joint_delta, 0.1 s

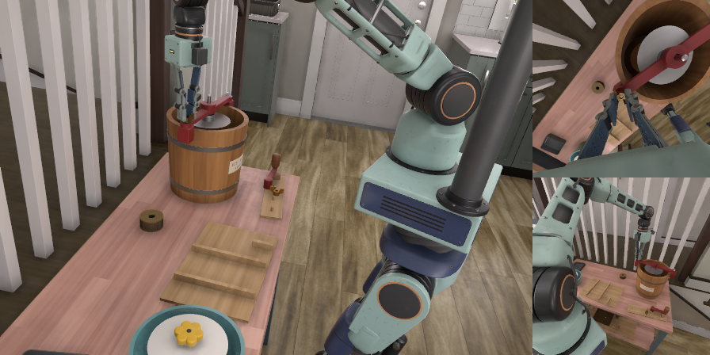R joints -47 55 -61 84 49 71 169, 584 107 276, -1 0 -100, -16 -99 0, 17. Torso joints 440. Base. Camera -119 916 685, 43 -77 -47, -84 -54 11

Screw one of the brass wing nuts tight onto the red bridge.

R515479540496463482274534 B500500500
